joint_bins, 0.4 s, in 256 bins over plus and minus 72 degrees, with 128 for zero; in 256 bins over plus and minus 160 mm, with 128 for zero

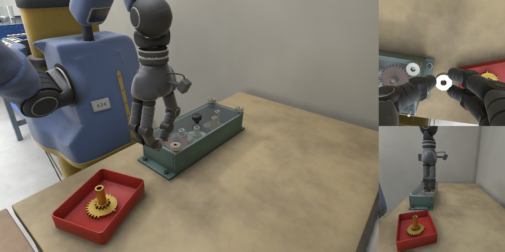R joints 152 32 -125 120 -69 45 -106, 596 -158 964, 1 -1 -100, 11 -99 1, 17, tips 0 -20 176, 15 18 178, -15 20 178. Torso joints 354. Base. Camera 1000 -501 1283, -58 65 -48, 74 67 0

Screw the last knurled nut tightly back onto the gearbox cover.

129 130 140 141 131 131 71 3 128 128 128 128 128 128 128 128 128 127 128 128 128
